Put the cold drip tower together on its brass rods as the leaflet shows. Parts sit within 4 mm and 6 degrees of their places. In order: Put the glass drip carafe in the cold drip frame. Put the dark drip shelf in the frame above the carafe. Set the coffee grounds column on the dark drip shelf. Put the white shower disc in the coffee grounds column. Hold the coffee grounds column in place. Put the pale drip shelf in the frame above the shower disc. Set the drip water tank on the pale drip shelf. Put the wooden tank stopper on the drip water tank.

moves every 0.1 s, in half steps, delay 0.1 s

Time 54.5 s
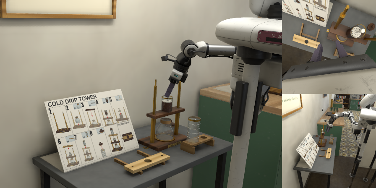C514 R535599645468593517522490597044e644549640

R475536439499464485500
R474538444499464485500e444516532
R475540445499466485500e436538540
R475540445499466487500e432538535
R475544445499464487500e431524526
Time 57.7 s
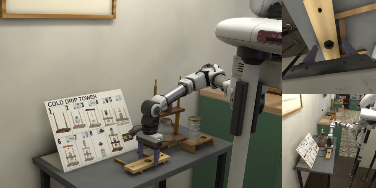C514 R515663605500600501430499571080e584577656

hold
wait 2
R500500500500500500460
R500500500500500500460
R500500500500500500460
hold
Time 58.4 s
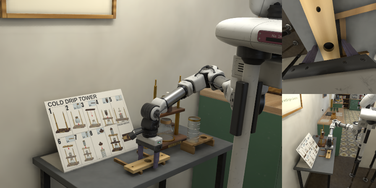C514 R515666605499600501430499571072e583578656

R500500500500500500460
R500500500500500500490
R500500500500500500490
R502500499500500500490
hold
R500500500
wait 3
R500486500
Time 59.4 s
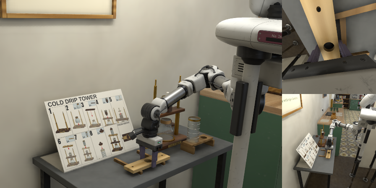C514 R515666605499600501430499571057e583578656

R501468502
R506446510
R512428519
R518412531e552454502
R525404542499502498500
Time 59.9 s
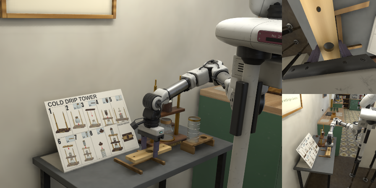C514 R517653607499600501430499571057e588571656

R528402549
R528402549
R528402551
R529402553
R527404554
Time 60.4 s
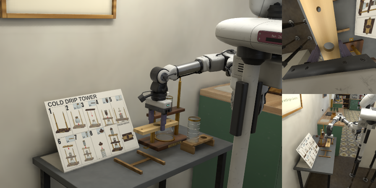C514 R524627620500600500431500572057e605559655

R526406556
R525406559
R525408561
R524410564
R523410566
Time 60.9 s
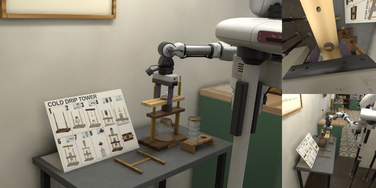C514 R531602635500600500430500572057e619550650

R521414571
R520418576
R519426583
R519434589
R516452597
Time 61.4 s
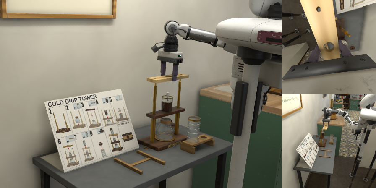C514 R536581655500600500430500572057e624545647

R511470601
R505498592
R503520574
R500532545
R499532520
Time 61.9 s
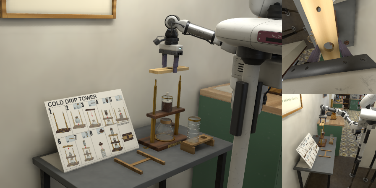C514 R539578678500600500431500572057e620546648

R498520505
hold
hold
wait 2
R499510498
R499518498
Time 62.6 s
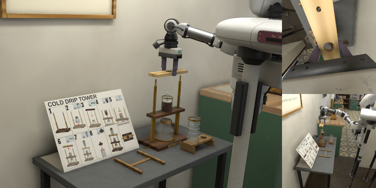C514 R538582679500600500431500572057e620548649

R500520500
R500518500
R500518500
R500518500
R500522500
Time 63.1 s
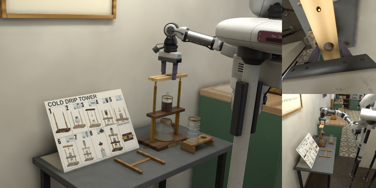C514 R538587679500600500431500572057e621550650

R500528500
R500526500
R500520500
hold
R500502500
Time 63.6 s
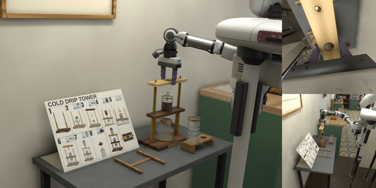C514 R538593679500600500431500572057e622553651

hold
hold
R500502500500500500523
hold
hold
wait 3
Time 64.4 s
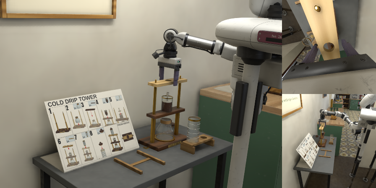C514 R538593679500600500431500572080e622553651

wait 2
R500486500
R502470499501500502500
R509454496498504505500
R523448493497508508500
R547452488494512513500
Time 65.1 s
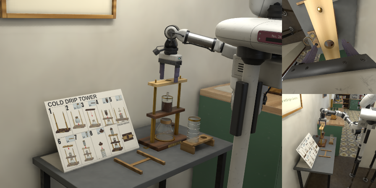C514 R539588679498600500431499573080e623551650

R568464481492516518500
R584486474488518524500
R587506471487520528500
R585524470487522528500
R576536469487524528500
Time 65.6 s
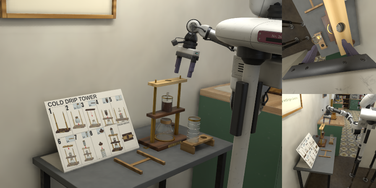C514 R557581673480598494443493582080e645556642

R568546470485522529500
R562552472485522527500
R556558474487522527500
R550564474487522527500
R546572474487522528500
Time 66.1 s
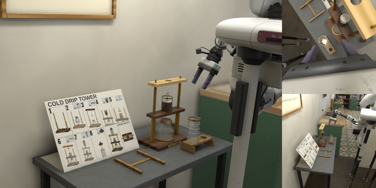C514 R574593666454588490464492593080e670578626

R541578473487522528500
R535586474487522527500
R525592475488522524500
R509586479491518521500
R494574483493514515500
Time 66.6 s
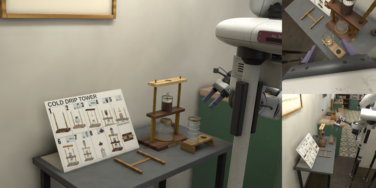C514 R584614659432573492485496599080e681607603

R483554489495508510500
R481534495
R489514498498500501500
hold
hold
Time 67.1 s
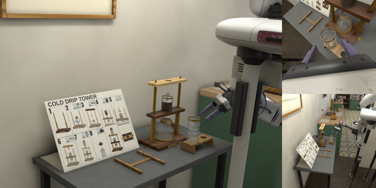C514 R581627657426567494492499600080e679619595

hold
hold
R491510499
R478520500500502500500
R463536497
R452546497
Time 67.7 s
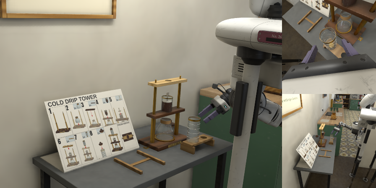C514 R579630657426567495493499600080e678620595

R449548496
R454542496
R463532497
R473522497
R489512498
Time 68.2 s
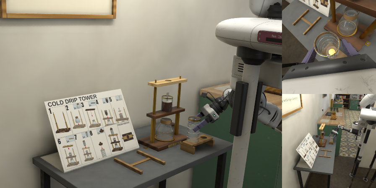C514 R567640656426567495493499600080e674625599

hold
R500500500
hold
R500500500499500498460
R500500500499500498460
R500500500500500500460
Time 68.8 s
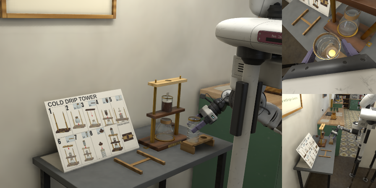C514 R566641656426567495493500600080e673626600

hold
hold
R500500500500500500460
R500500500500500500460
R500500500500500500490
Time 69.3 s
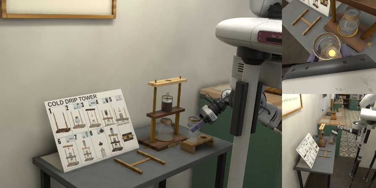C514 R566641656426567495493500600056e673626600

R500500500500500500490
R500500500500500500490
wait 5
R500486500
R500472500
R500456500
R501444502
R499434503500506500500
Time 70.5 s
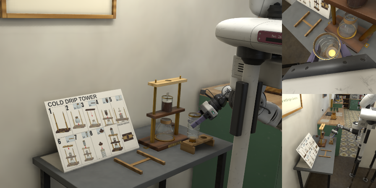C514 R566635656426567495493500600056e674623602

R497426503500512500500
R493412509500518500500
R489398515501524502500
R485390516501530502500
R484390519501534502500
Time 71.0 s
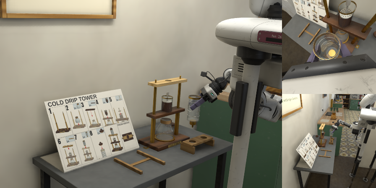C514 R564612658426567506508500600056e676611608

R481390522500536500500
R480390525500538500500
R476390526501538502500
R474392527501538502500
R471394530501538502500
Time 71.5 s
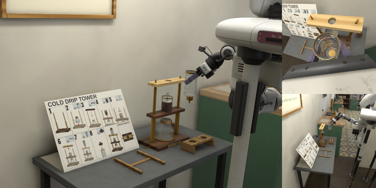C514 R559583664432567530540500592056e676585618

R468398534502536499500
R459402537502534499500
R451408540501532502500
R444428545501526502500
R441452546500520500500
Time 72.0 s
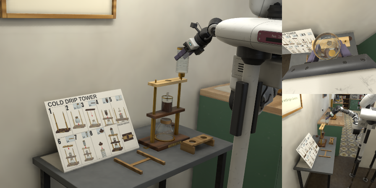C514 R548558673444567549566500575056e664555626

R443484541502512499500e438470539
R449512535e448516550
R468528523e470532539
R485530510
R497518499
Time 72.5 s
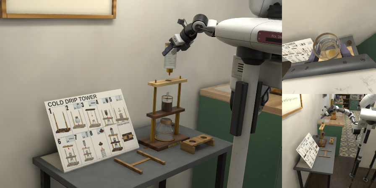C514 R536558682448567554571499570056e650549637

hold
hold
R500500500
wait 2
R500510500499500503500
R497520499
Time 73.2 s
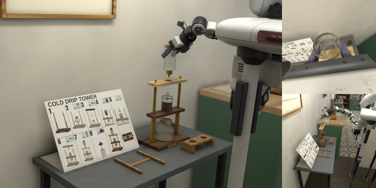C514 R535559682448567554571499570056e650550637

R497522499
R499518498
R502518499
R502522499
R500530500
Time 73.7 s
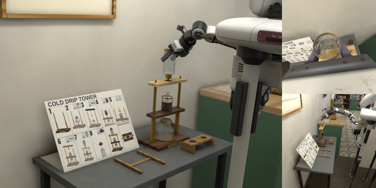C514 R535565682448566553571500570056e651553637

R500534500
R500530500
R500520500
R500510500
hold
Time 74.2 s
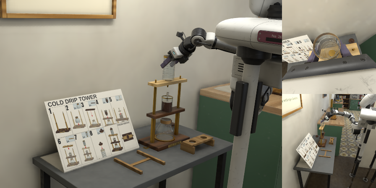C514 R535572682447566553571500570056e652556638

hold
R500502500498500501526
hold
hold
hold
hold
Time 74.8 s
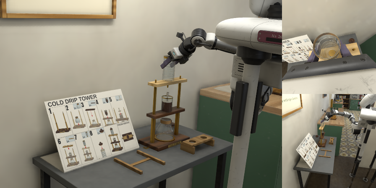C514 R535572682447566553571501570056e652557638

hold
hold
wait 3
R508490493
R515482484
R526480473
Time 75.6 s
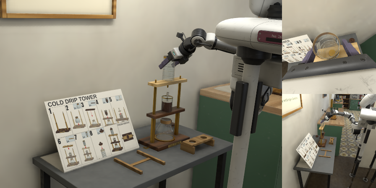C514 R535572682447567553571501570082e653557638

R534488466502500499500
R550508462
R563528463501500502500
R574550480501498504500
R575564501
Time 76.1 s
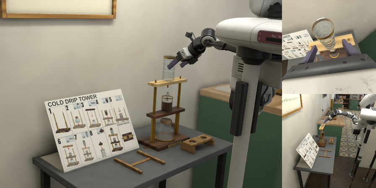C514 R546572673447566554571500570082e663560630

R569576523501496504500
R561580541501496504468
R550584553500498504500
R543584561501498504500
R536584566
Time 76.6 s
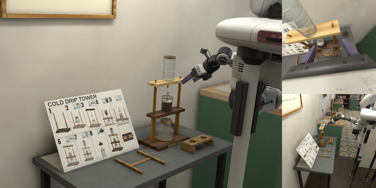C514 R564591680443563553570502572082e677582617

R528584568503500501500
R521584571503502503500
R517584573505502502500
R511584573504504500500
R504586573504504500500
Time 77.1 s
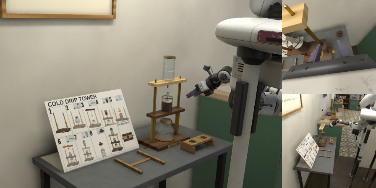C514 R571613698442560555569502572050e676599615

R496586572504504500500
R489586573504504500500
R480582572504502500500
R473580570
R467570564503502501500
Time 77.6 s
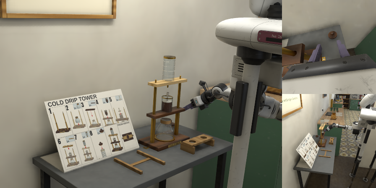C514 R569636717443558558571499570050e668611621

R465556554
R470538539
R478522526
R488508513
R495502504
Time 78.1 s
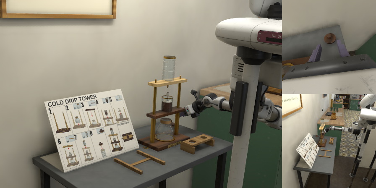C514 R562649730443557559571499570050e657616630

hold
hold
hold
R493506509e493494509
R484516519
R471528530
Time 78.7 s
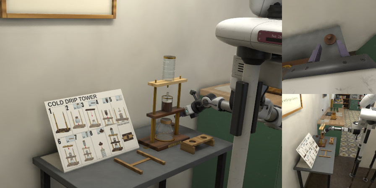C514 R561650731443557559572499570050e656616631

R462538540498500501500
R461540543
R463536538
R472528528
R480520521
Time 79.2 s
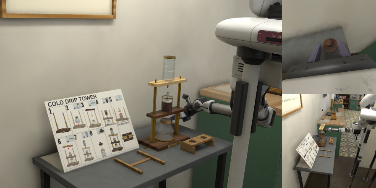C514 R551659741443558558571500570050e644618638

R492510512
R497502503
hold
hold
R500500500500500500460
R500500500500500500460
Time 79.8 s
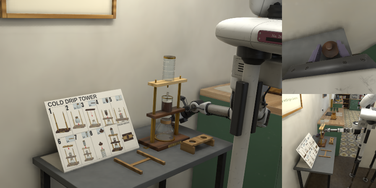C514 R549662743443557559572500570050e640618640

R500500500500500500460
hold
R500500500500500500465
hold
hold
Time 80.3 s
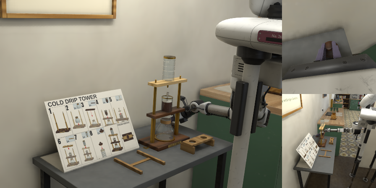C514 R549662743443557559572500570020e640618640

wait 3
R500486500
R501468502
R504442500
R506424500
R510404498
R514394497
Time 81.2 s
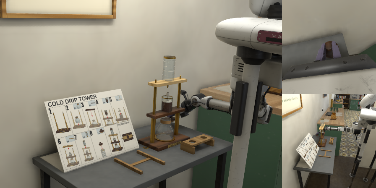C514 R550651743443557559572500570020e643614641

R517388494e527440504
R516386492e527438503
R513386489e522440502
R511388485e520440501
R509388479
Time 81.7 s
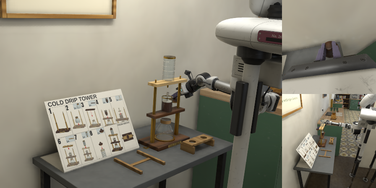C514 R553622741443557559572500570020e649599642

R510388475500502500500
R506390470500506500500
R502392467500508500500
R500392461500510500500
R498394456500510500500
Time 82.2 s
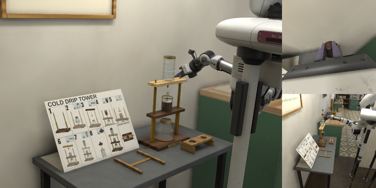C514 R555593734445557561574500567020e653583641

R494398451500510500500
R490402446500510500500
R485406439500510500500
R481410434500510500500
R475416428500508500500
